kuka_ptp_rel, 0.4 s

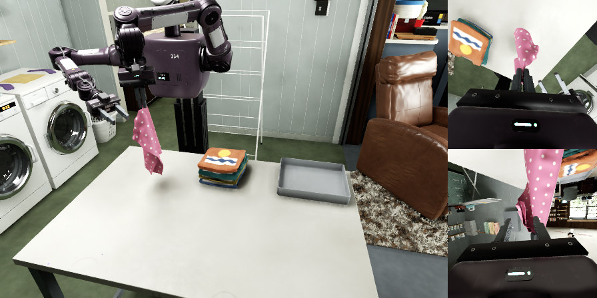R joints 93 70 -101 123 -12 8 84, 515 -55 1084, 44 85 -31, -89 46 0, 46. L joints 139 2 -130 71 -77 60 171, 530 53 1153, -5 -2 -100, 41 -91 0, 4. Torso joints 705. Base. Camera 1370 522 1513, -84 -19 -51, -21 98 -1

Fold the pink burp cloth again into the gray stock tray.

L: GRIP(3.9)
